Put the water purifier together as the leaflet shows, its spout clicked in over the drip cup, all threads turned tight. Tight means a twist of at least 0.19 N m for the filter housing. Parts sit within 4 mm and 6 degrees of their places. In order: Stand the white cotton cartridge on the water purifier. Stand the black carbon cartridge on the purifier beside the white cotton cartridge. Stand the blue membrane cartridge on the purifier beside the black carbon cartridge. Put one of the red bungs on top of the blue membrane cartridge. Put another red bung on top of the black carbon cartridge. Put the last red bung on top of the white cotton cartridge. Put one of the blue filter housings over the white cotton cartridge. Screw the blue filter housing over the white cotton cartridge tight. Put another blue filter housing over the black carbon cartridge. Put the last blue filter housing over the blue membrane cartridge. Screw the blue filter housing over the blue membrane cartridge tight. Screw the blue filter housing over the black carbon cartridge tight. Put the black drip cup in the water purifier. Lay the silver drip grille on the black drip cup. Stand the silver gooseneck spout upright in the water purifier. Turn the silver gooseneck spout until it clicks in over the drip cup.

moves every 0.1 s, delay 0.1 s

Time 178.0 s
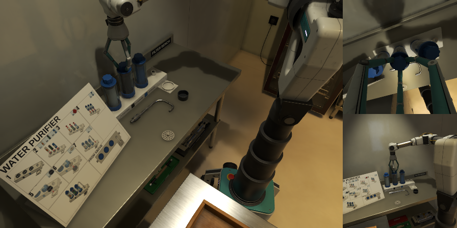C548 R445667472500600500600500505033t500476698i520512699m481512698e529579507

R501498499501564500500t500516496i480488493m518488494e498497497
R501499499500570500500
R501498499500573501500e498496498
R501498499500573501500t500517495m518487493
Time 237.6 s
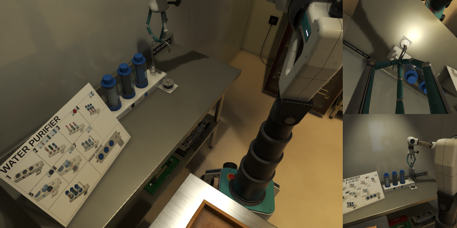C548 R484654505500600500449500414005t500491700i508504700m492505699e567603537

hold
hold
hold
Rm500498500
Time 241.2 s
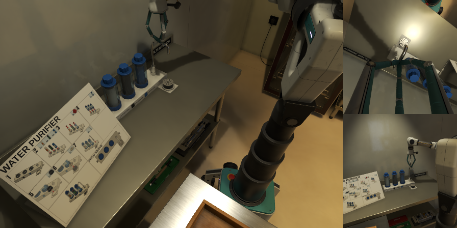C548 R483655505499600501442500419000t500492698i506503694m497499694e567603536

R499507500
R500500499
R500495498
R501492497i495494498
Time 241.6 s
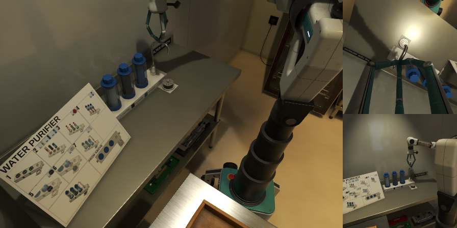C548 R483655505500600500442500419000t500493698i506503696m497500695e567603537

R501492497
R502493496
hold
hold
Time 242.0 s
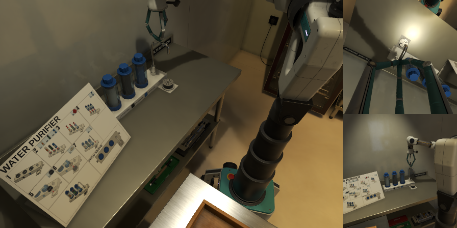C548 R483653505500600500442500419000t500494698i506502696m496500696e566602537

hold
R501491498t500493501i506505504m492506504e502490503
R501482499t500486501i511508504m487510504e502484504
R501468499t500482501i515510503m483512503e499474504
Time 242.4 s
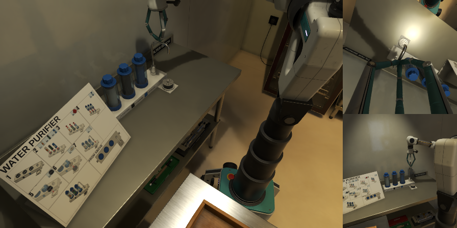C548 R483652504500600500442500419004t500491699i508504698m493503698e566601537

R501459498t500482500i515509500m484510500e497468503
R501452499t500484500i515509500m485508500e498462503
R501451499t500484500i515509500m485508500e498459502
R502459499t500484500i515509500m485508500e499465501
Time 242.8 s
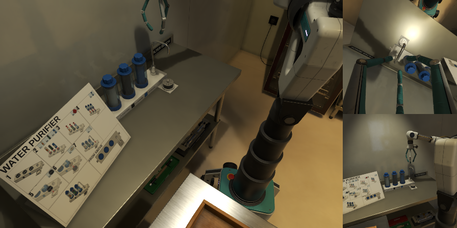C548 R483638504500600500442500419052t500466699i528516699m472516699e565590538

R502469498t500485500i514508500m486508500e500477500
R501482498
hold
hold
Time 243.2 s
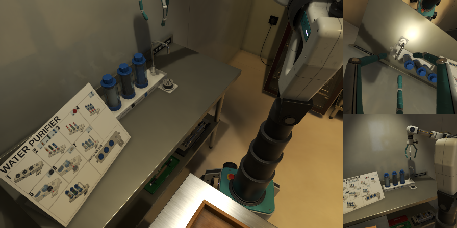C548 R483628504500600500442500419088t500449699i544525700m456525700e565581538

hold
hold
hold
hold
